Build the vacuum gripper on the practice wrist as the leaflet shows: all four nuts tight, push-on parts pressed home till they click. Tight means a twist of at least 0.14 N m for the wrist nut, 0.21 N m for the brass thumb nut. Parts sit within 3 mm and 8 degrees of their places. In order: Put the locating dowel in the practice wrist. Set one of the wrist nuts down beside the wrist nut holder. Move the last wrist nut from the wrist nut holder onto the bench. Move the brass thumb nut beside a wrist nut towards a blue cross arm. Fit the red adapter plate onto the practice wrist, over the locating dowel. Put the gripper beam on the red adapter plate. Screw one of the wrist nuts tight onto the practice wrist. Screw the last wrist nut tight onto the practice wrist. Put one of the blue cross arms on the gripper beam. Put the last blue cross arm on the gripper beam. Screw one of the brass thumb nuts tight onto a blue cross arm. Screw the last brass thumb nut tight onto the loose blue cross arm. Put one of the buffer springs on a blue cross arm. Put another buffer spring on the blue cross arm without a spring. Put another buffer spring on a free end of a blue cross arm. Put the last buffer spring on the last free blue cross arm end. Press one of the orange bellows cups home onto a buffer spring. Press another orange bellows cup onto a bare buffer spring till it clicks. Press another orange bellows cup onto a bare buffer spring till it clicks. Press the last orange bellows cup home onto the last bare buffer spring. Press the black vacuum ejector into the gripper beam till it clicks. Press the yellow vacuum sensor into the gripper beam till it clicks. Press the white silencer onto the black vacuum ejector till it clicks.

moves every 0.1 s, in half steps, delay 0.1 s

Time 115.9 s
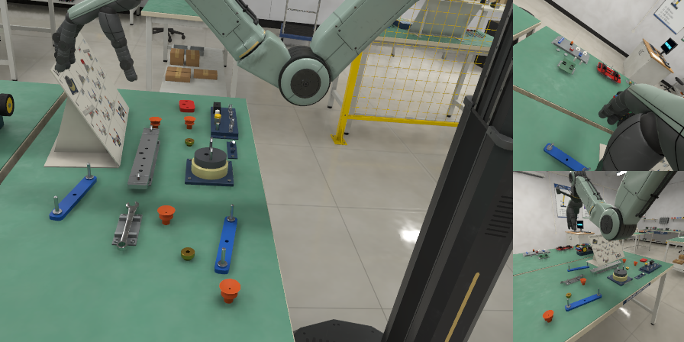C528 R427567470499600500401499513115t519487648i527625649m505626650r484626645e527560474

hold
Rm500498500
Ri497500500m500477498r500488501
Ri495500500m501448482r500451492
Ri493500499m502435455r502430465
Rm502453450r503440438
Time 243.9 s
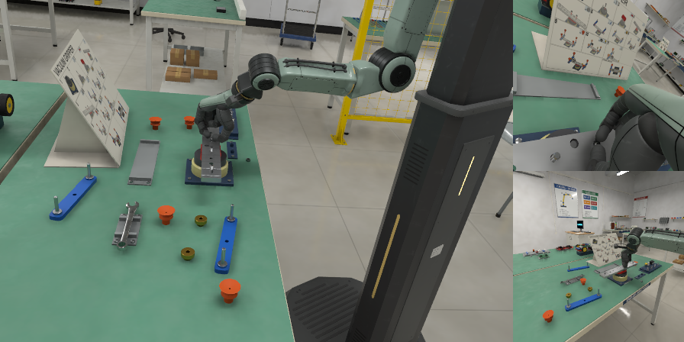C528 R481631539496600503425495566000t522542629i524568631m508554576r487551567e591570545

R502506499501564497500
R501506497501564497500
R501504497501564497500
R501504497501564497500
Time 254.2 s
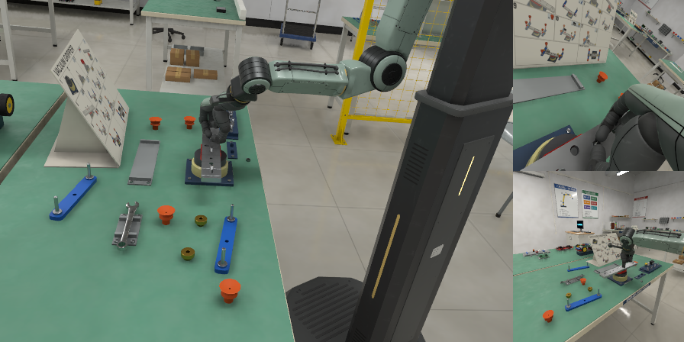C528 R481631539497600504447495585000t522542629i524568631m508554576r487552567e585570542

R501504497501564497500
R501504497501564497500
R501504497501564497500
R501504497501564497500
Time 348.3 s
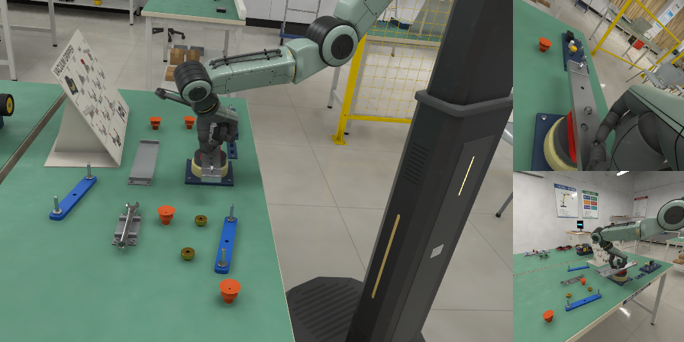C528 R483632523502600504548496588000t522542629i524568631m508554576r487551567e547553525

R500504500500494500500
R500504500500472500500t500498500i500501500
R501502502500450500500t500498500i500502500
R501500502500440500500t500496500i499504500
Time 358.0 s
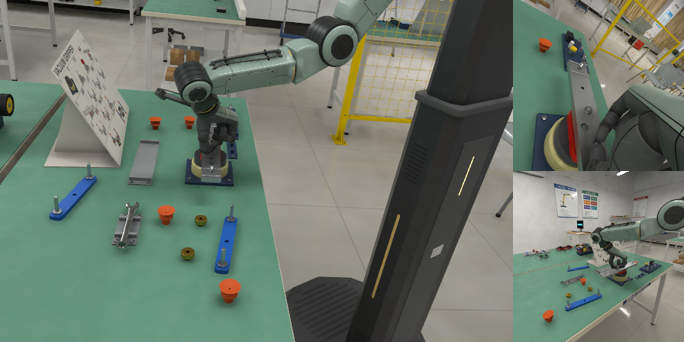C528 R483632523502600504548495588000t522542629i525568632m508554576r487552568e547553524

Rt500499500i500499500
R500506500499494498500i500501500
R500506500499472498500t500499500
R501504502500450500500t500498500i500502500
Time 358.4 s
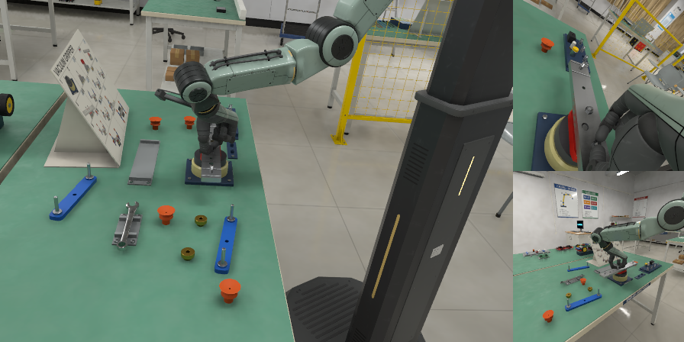C528 R483632523502600504544495590001t522541629i524569632m508554576r487552568e547553524

R501502502501440502500t500497500i500502500
R501502502501438502500t500494500i500507499m500499502r500499502
R501502502498438501500t500493500i499509499m500499507r500498506
R499502503498436501500t500497500i499506499r500497508
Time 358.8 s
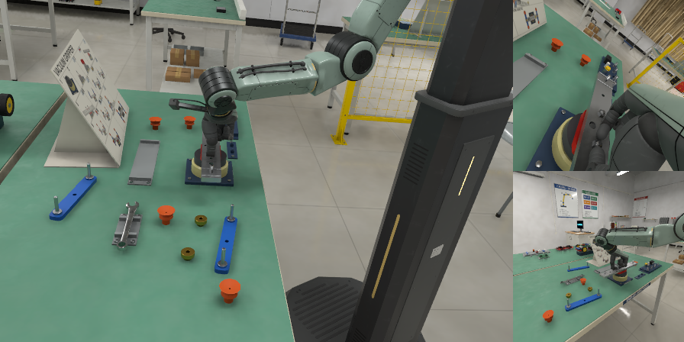C528 R483632524500600505500495600007t522537629i524574631m508553577r487551569e560561528

R499502503501436502500t500501500i499501500m500500507r500498508
R499500503501436502500m500500507r500499506
R499500503499436503500
R499502503499438503500t500503499i500497499
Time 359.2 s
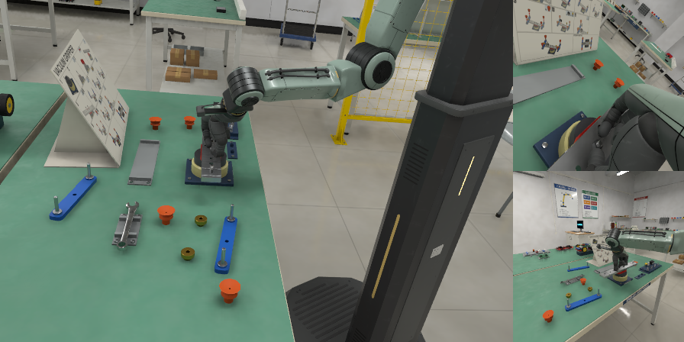C528 R482632524499600504453496588009t522536629i523577631m508552587r487549578e575567535

R498502501499438503500t500501500i500499500m500500502r500500501
R498500501498436501500t500499500
R498500501498436501500
R498500501499438503500t500499500
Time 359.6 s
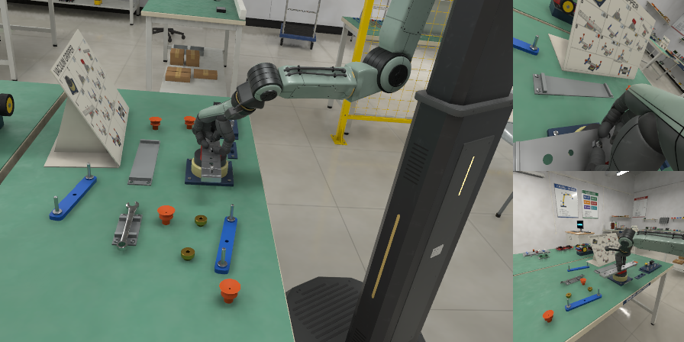C528 R482632524497600503418496557008t522537629i524576631m508552589r487549580e588570542

R499500498499442503500i500501500
R497500499498446501500
R498500501498450501500
R498500501498454501500
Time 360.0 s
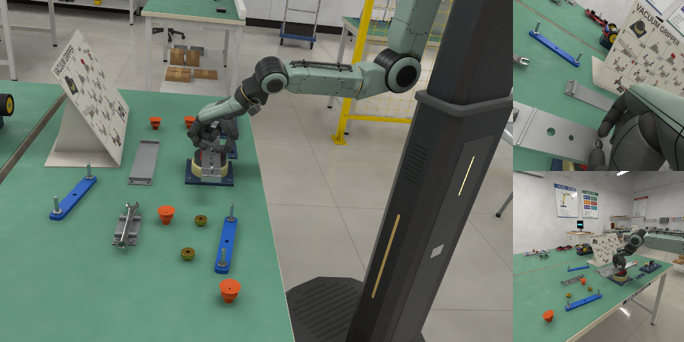C528 R482632524496600501401496512009t522537628i524576630m508552590r487549580e597571547

R500500500498456501500
R500500500499456503500
R497500499499454503500
R497500499498454501500
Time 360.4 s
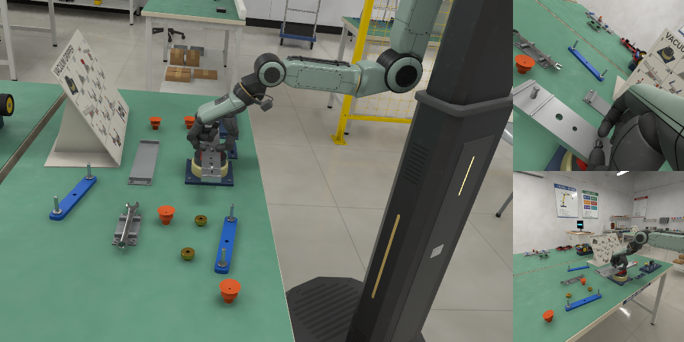C528 R482632524495600500402495482009t522537628i524576630m508552590r487549580e598571547

R497500499497454499500
R498500501500454500500
R498498501500450500500
R499498498499446498500
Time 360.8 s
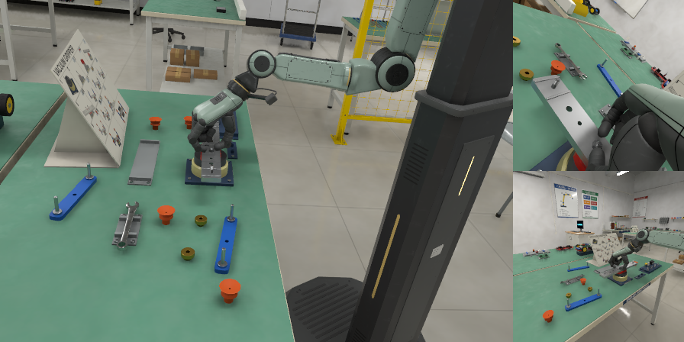C528 R481633524496600498417495444009t522537628i524577630m508552590r487549580e592571547

R497498499500442500500
R499500498500438500500
R499500498499446498500
R500498500499470498500
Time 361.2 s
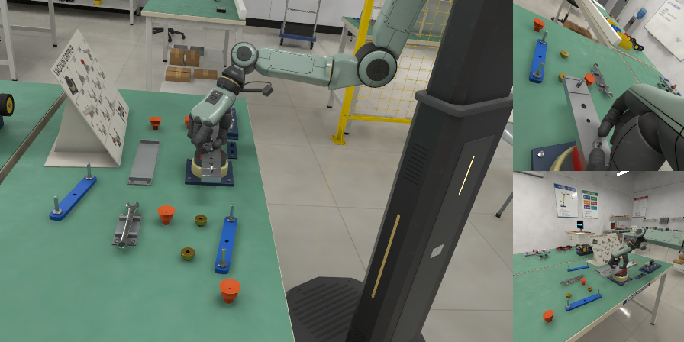C528 R481632523496600496445495417009t522537628i524577630m508552590r487549580e582569549

hold
hold
hold
Rt500502500i500498500
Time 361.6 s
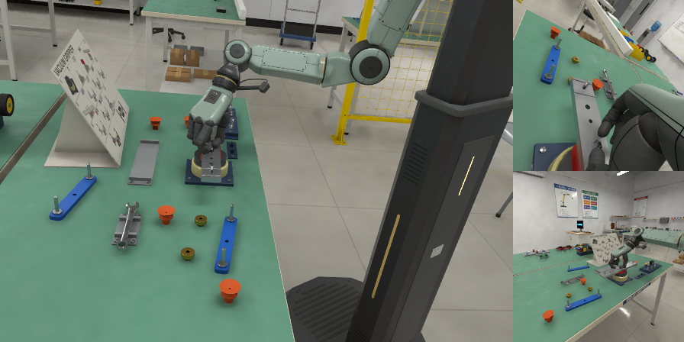C528 R481632523497600496452495413009t522537628i524577630m508552590r487549580e578568549

R498502501t500504500i500495500
hold
Ri501495500
Ri501495500
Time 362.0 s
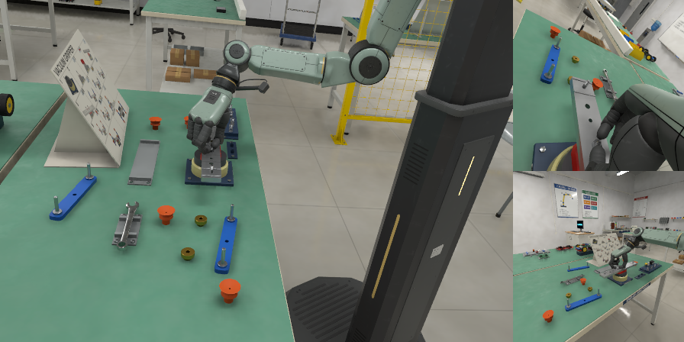C528 R481632523498600496452495413003t522540628i524572631m508552590r487549580e578568549

Rt500501500i501495500
Rt500503500i500495500
Rt500504500i499500500
Rt500503499i500496498m500500499r500500499
Rm500500498r500500498
R500502500500506500500t501503498i501494497m500500497
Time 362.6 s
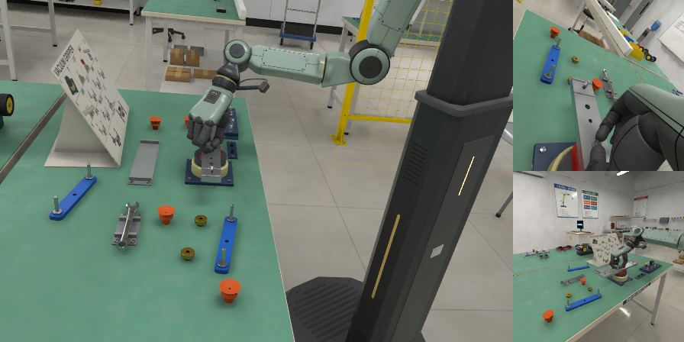C528 R481632523498600496452495413000t522542629i524569631m508552589r487549579e578568549

R500502500500528500500r500500498
R501502502500548500500i501495498m500500498
R503502501500556500500
R503502501500558500500
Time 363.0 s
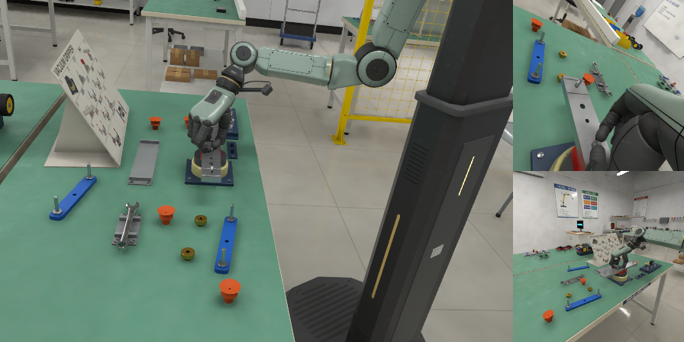C528 R481632524497600496435495424000t522541628i524568631m508553587r487549577e584570548

R503504501500556500500t500505498i501494497m500500499r500500499
R503504501500552500500
R503504501500548500500t500507498i501493497m500500499r500500498
R503504501500546500500
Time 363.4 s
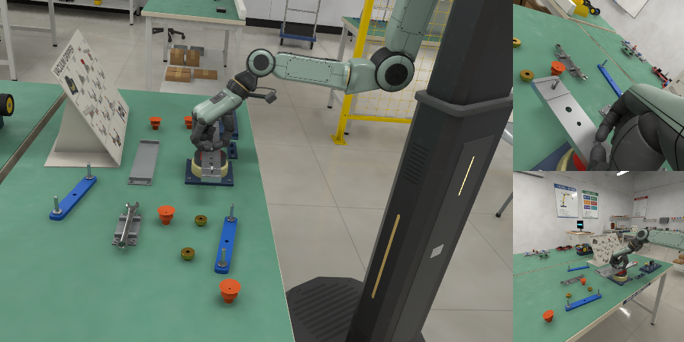C528 R481632524496600498408495461000t522541628i524568631m508553585r487549576e595571547

R503504501503546501500t501508497i502492496m500500499
R503504501503546501500
R503506501500546500500t501509496i502491495m500500498r500501499
R502506499500546500500
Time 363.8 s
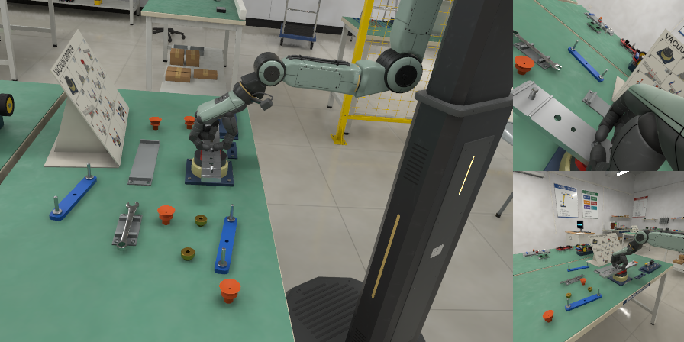C528 R481632524495600500401495491000t522542628i525568631m508553584r487549575e598571547

R502504499502548499500t501510496i501489494
R502504499502542499500
R502504499500532500500t501511495m500500499r500500499
R502504499500526500500i503488493
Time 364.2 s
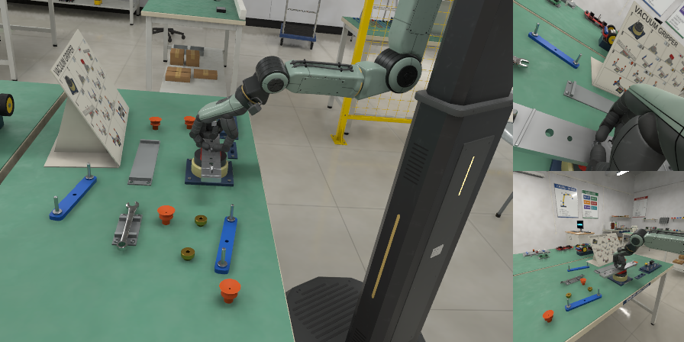C528 R482632524495600501403495525000t522541628i524568631m508553583r487550574e597571546

R502504499500526500500
R502504499499526498500t502513494i503487492m500500499r500500499
R501504497501526497500
R501504497502524499500t502514493i500486491m500500499
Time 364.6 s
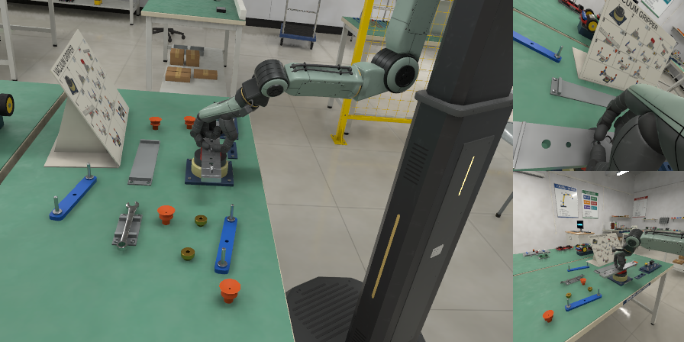C528 R482632525495600502411495546000t522542628i528568631m508553582r487550573e593571545

R499504498500524500500
R499504498500526500500
R499504498502526499500t503516492i498485491m500500499r500501499
R499504498501526497500
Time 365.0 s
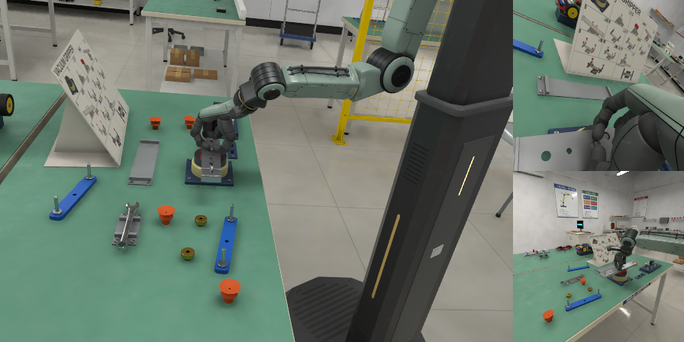C528 R482632524495600502420495560000t522542628i530567631m508553581r487550572e590570543

R502504499501526497500
R503504501502526499500t505518491i504483489m500500499r500500499
R503504501500526500500
R502504499499524498500
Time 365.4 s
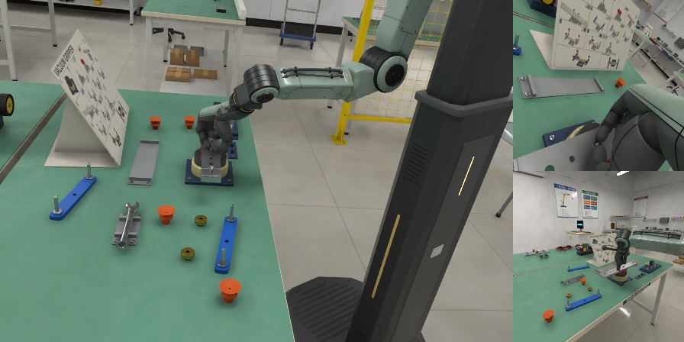C528 R482632524496600504433495574000t521541629i524568631m508553580r487551571e585569540

R502504499501524497500t504519490i504482488m500501499r500500499
R502504499502526499500
R502504499500526500500t504520489i504481487
R502504499499526498500
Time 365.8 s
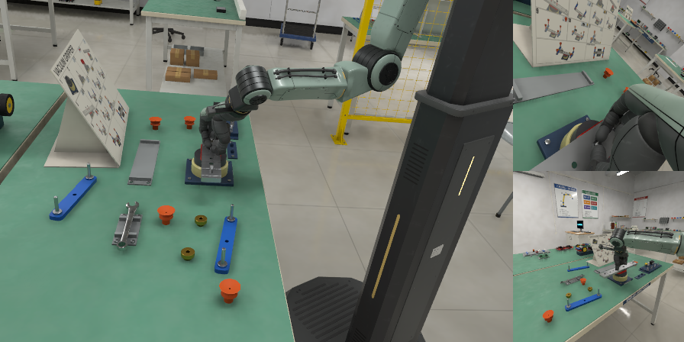C528 R482632524497600504448495585000t521542629i524568631m508553579r487550570e580568537

R502504499499526498500t505521488i504480486m500500499r500501499
R502504499500526500500
R502504499502528499500t505522487i504479485
R502504499501528497500
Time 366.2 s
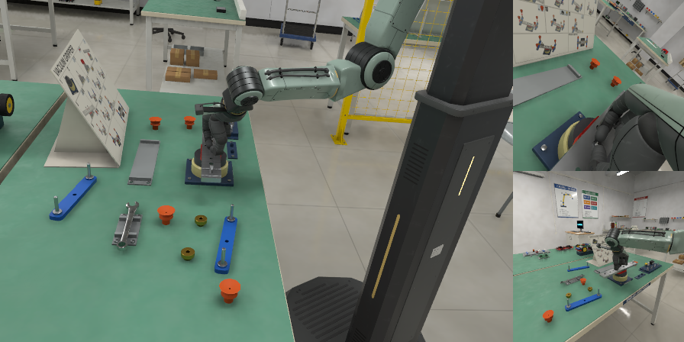C528 R483632524498600504468495594000t521541629i525568631m508554578r487551569e572566533

R502504499499526498500t506523487i505478485m500500499r500500499
R502504499500526500500t506524486i505477484
R502504499500526500500
R502504499501520497500
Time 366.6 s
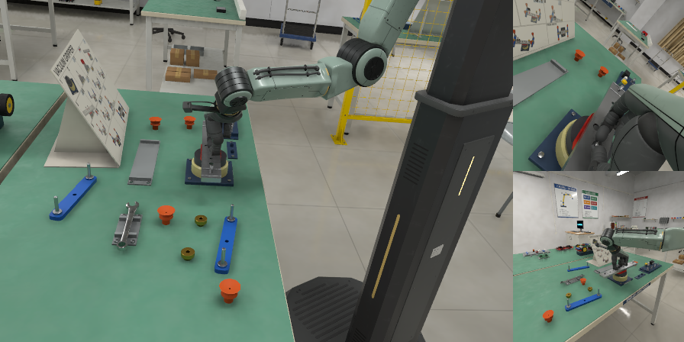C528 R483632524498600505484495599000t520541629i524568632m508554577r487551568e568564531

Rt508525485i506476483m500500499
hold
hold
Rt506518490i504482489
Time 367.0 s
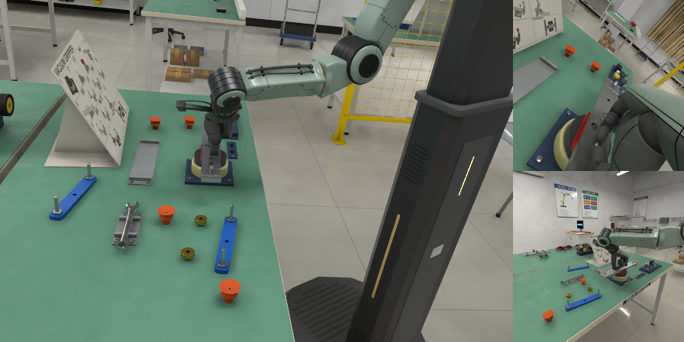C528 R483632524500600505492495600000t520541629i524568632m508554576r487551568e565563530

R500504500500502500500t501506497i501494497
Rt499500500i500501500
Rt500499500
Rt500499500i500502500
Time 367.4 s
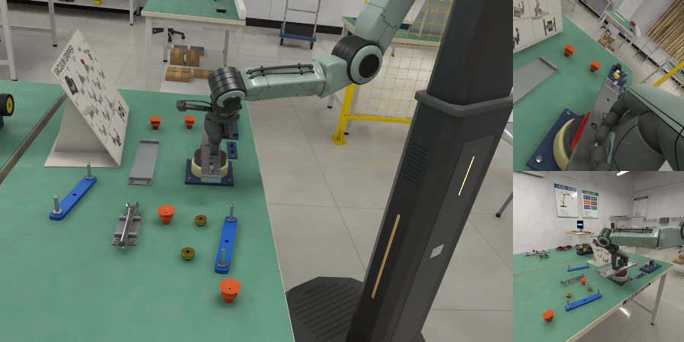C528 R483632524500600505493495600001t520541629i524568631m508554576r487551568e565563529

Rt500498500
Rt500496500i499504500
Rt501492500i499509500m500499505r500499504
Rt502493500i499509499m500500507r500498507
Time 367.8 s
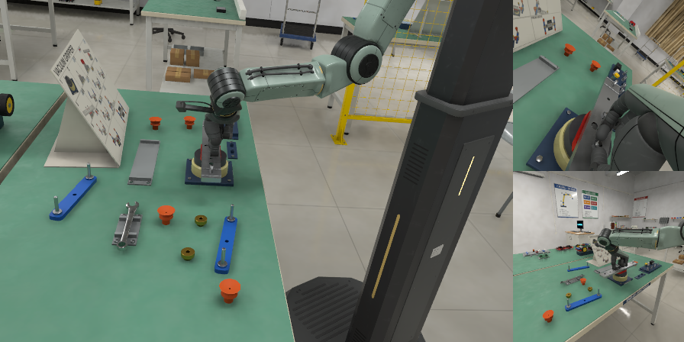C528 R483632524500600505493495600004t520539629i524570631m508554576r487551568e565563529

Rt502497500i499505499m500500507r500497508
R500498500t502501500m500500507r500499506
R500488500t501502500m500499506r500499504
R502478499m500499505r500500503
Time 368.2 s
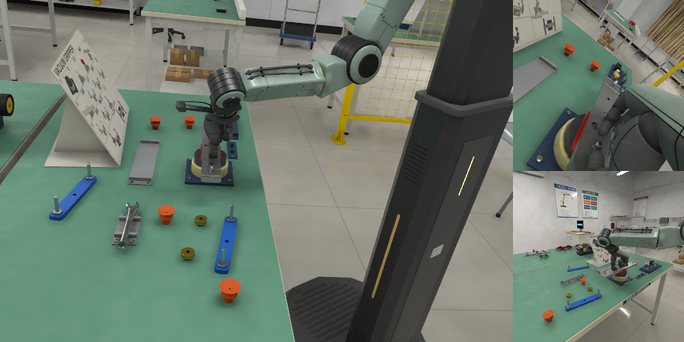C528 R483632524500600505493495600013t522534629i523579630m508553586r487549577e565563529

R502476499
R500482500
R500490500
hold
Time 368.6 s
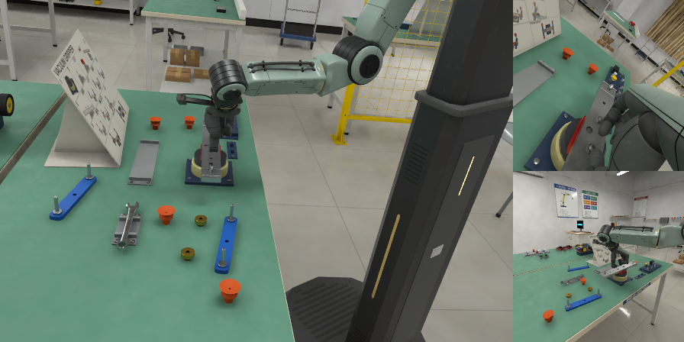C528 R483628524500600505493495600012t522535629i523579630m508552589r487548579e565563530

hold
R501498497500498500500t500499500i500501500
R505488481499486503500t500495500i500504500
R510480462498472504500t500492500i499507500
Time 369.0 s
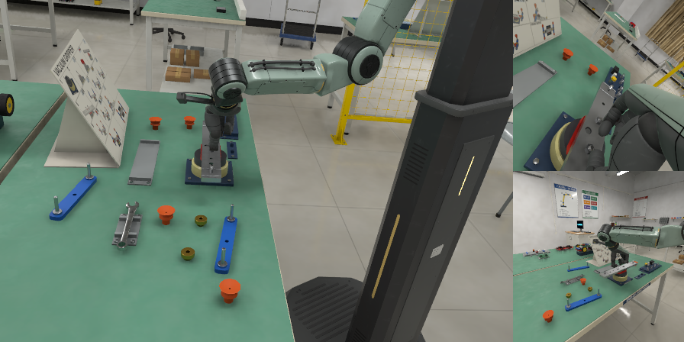C528 R483627523499600505491495599012t522534629i523579630m508552589r487548579e566563530

R517482439499458505500t500492500i499507500
R521490418499450505500
R524496411497448507500
R523498409495446508500
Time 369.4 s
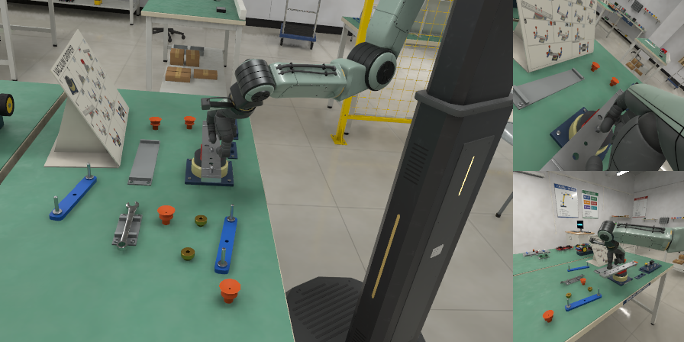C528 R487623508494600503459495591024t522526629i522587630m508552589r487548579e575566530

R521500410494444506500
R521500410494446506500
R523502409493446504500
R521502410493444504500
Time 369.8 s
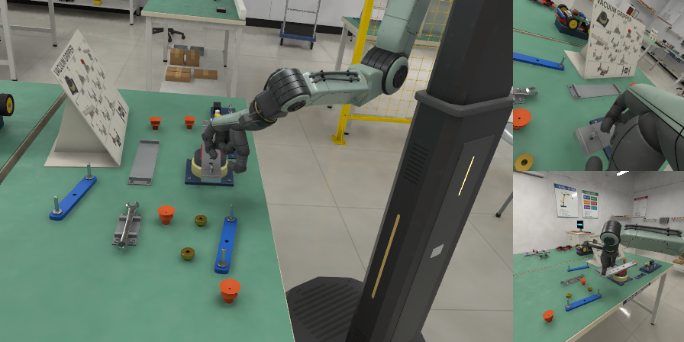C528 R492623487490599497426495567025t522526629i522587630m508552589r487548579e584568532

R519510412490444503500
R519518414490446503500
R517532424492448502500
R514544438491452501500
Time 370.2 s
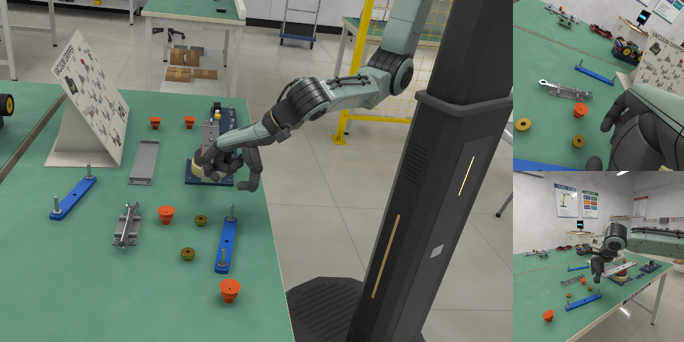C528 R496626467491599488405495530025t522526629i522587630m508552589r487548579e588569534

R508546463491462501500
R502540485494474501500
R501524497496486500500
hold
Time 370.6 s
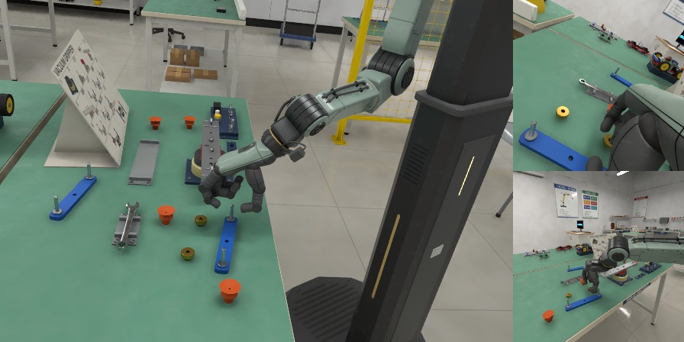C528 R498635460494598483400495505025t522526629i522587630m508552589r487548579e589570535

hold
hold
R498520492
R498542485
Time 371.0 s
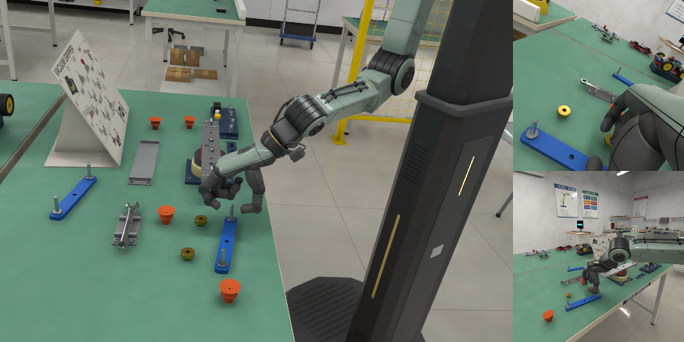C528 R498637459495598482400495505025t522526629i522587630m508552589r487548579e589570535

R498552480500502500500
R497554479
R498548485
R499538491
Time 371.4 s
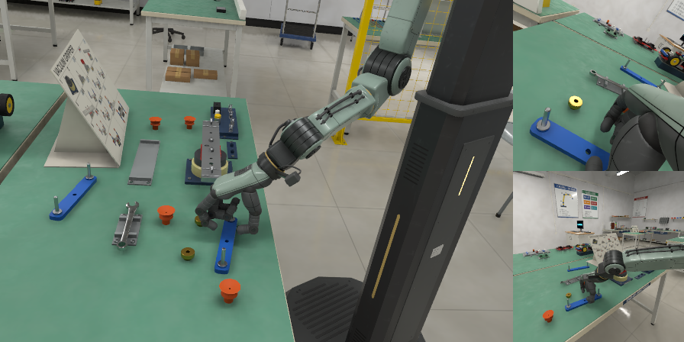C528 R498647455495598482400496505025t522526629i522587630m508552589r487548579e586569531

R501532497
R500526500
R501516502
hold
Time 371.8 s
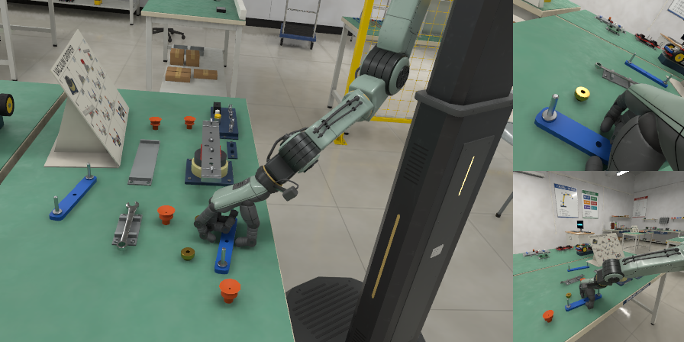C528 R498654455495598482400496505025t522526628i522587630m508552589r487548579e583568528

hold
Rt500503501i500496500
Rt500504501i501495500
Ri501495500
Rt500504500i501495500
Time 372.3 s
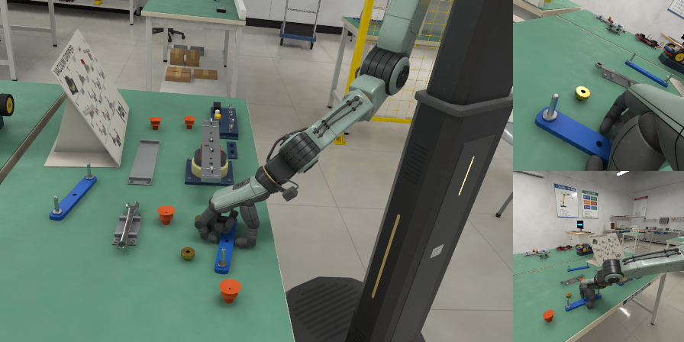C528 R498654455495598482400496505022t522527628i523584630m508552589r487548579e583568528

Ri501495500
Ri500495500
Rt499498500i500495500
Rt500499501i500499500
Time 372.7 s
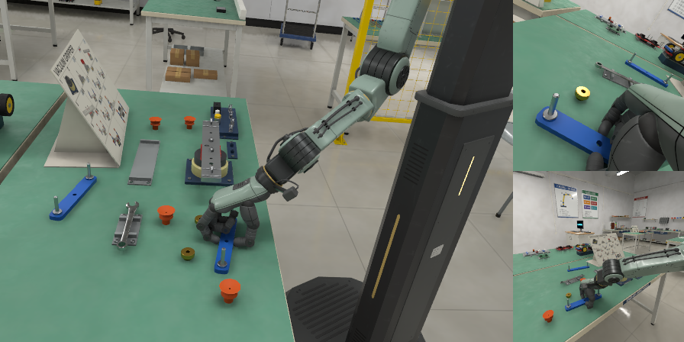C528 R498654455495598482400496505016t523530628i524578631m508552589r487548579e583568528

Rt500505499i501495498m500500498r500500499
Rt501511497i502491495m500500496r500500496
Rt501515495i502488493
Rt501512496i502487494m500500496r500500496
R500496500t501514495i503485493m500500496r500500497
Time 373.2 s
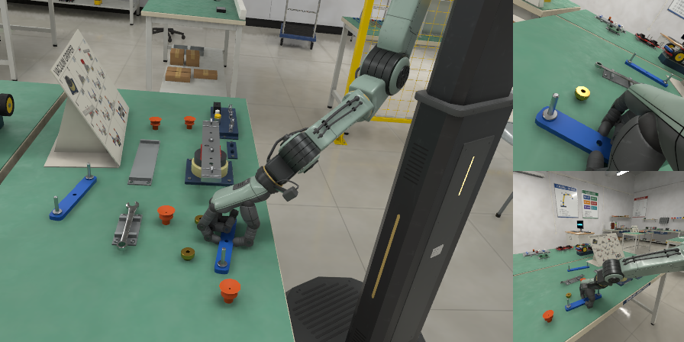C528 R498654455495598482400496505013t523533628i524577630m508552586r487549576e583568528

R500486500m500500496r500500497
R500482500t500512495i502486494m500500496r500500497
Rt500507497i501490496m500500496r500501497
R500496500t500506497i501491496m500500496r500501497
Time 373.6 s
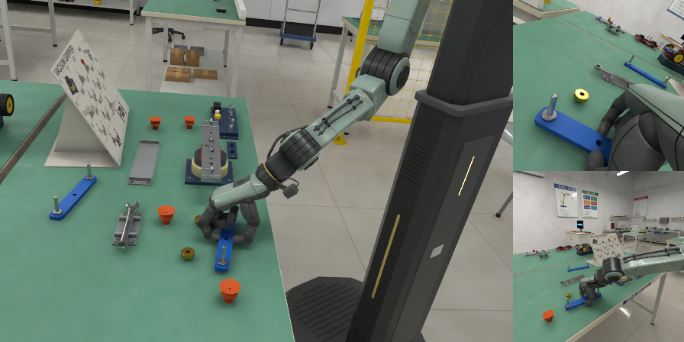C528 R498652455495598482400496505012t523533629i523577631m508552580r487549572e584568529

Rt500507497i502490496r500501497
Rt500509496i502488495m500501498
Rt500511495i502487494r499501498
R501496502500498500500t501513494i503485493m500502499r499502499
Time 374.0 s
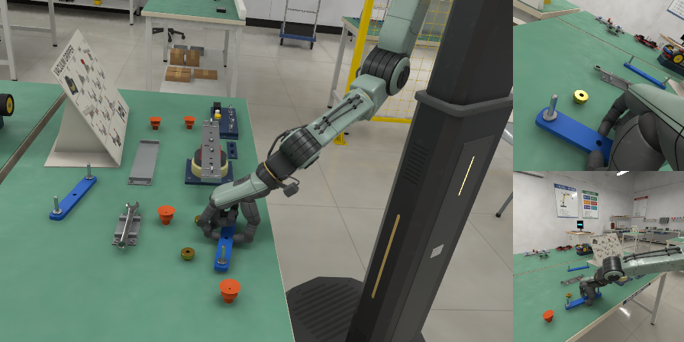C528 R498651455495598482400496505013t522533629i523577631m508553577r487550569e584568529

R499480503500486500500i503484492m500501499
R498466504500472500500
R497458507500466500500
R498458508497466499500
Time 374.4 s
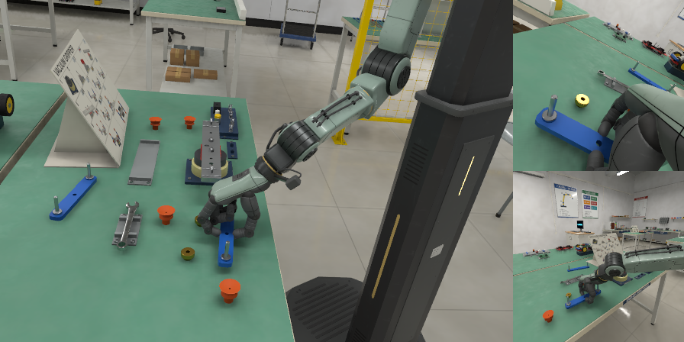C528 R498647455497598482400495494013t523533629i523577631m508554576r486552568e585569532

R493458509497466499500
R494462513500466500500
R491462517500464500500
R492464521499464498500
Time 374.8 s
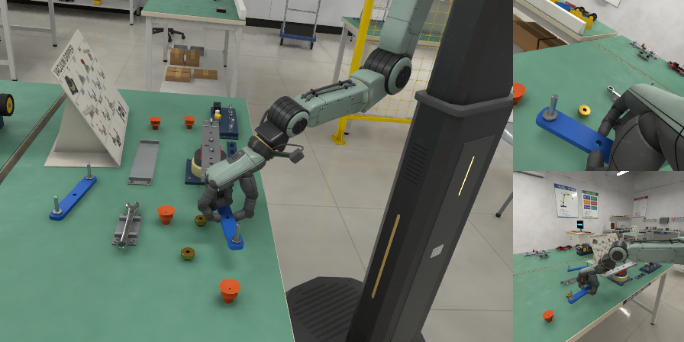C528 R497638457501598481405495469013t523533629i523577631m508554576r486552568e587570537

R491466524499466498500
R489468525499466498500
R489472528499464498500
R486474532500464500500
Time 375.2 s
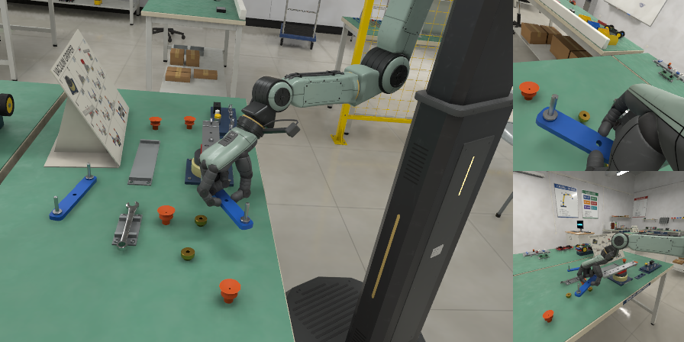C528 R495631462507598482417496444013t523533629i523577631m508554576r486552568e586570539

R485478533500466500500
R486480534502466499500
R487484536502464499500
R485486537501464497500
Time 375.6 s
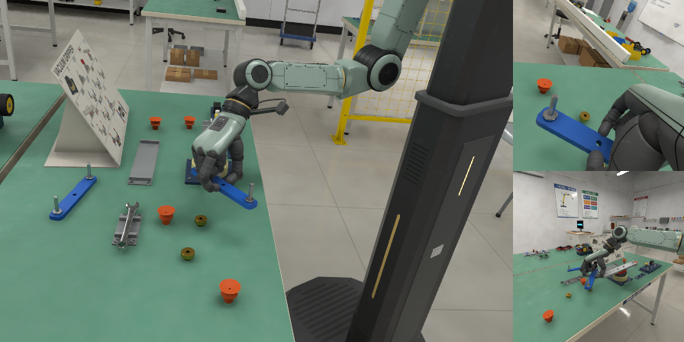C528 R492626470511598485435496424013t523533629i523577631m508554576r486552568e580569539

R485488537501466497500
R486490539502466499500
R486492539502466499500
R488492538501466497500
